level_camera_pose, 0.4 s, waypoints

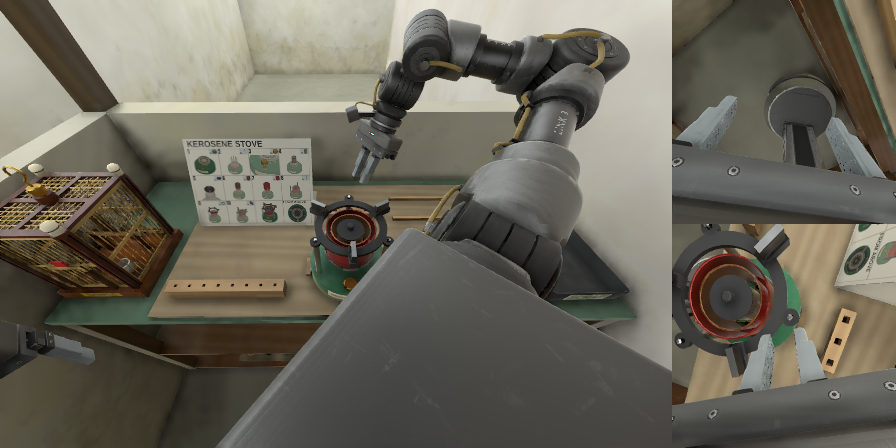R 65 353 475, -33 92 -20, -51 0 86, 23. L -419 386 35, 0 100 0, 72 0 70, 97. Base. Head -49 49. Camera 646, 0 75 66, 100 0 0
R516588369467592480449500586023 L395596259500600500572500570097 B500500500 E500500

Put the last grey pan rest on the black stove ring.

R491590392490599494449500586023 E501500
